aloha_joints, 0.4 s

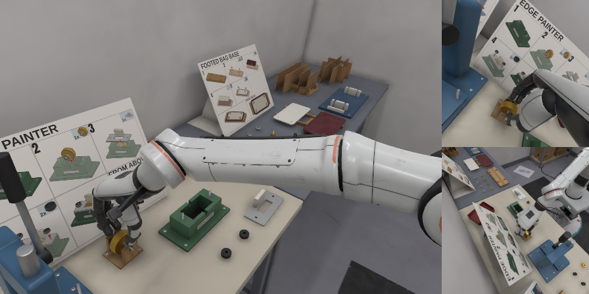R joints -16 24 84 -21 41 6, 751 194 69, 0 0 -100, 99 10 0, 37, tips 22 37 177, 34 96 178, 9 96 177, -14 57 94, -30 55 84. Torso joints 328. Camera 283 455 643, 52 -66 -54, -75 -66 8
[-0.277, 0.421, 1.473, -0.366, 0.720, 0.101, 0.27, 0.022, 0.037, 0.177, 0.034, 0.096, 0.178, 0.009, 0.096, 0.177, -0.014, 0.057, 0.094, -0.030, 0.055, 0.084, 0.328]

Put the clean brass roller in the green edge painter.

[-0.277, 0.420, 1.474, -0.368, 0.719, 0.102, 0.18, 0.021, 0.044, 0.177, 0.034, 0.089, 0.178, 0.009, 0.089, 0.177, -0.014, 0.057, 0.093, -0.030, 0.055, 0.084, 0.328]
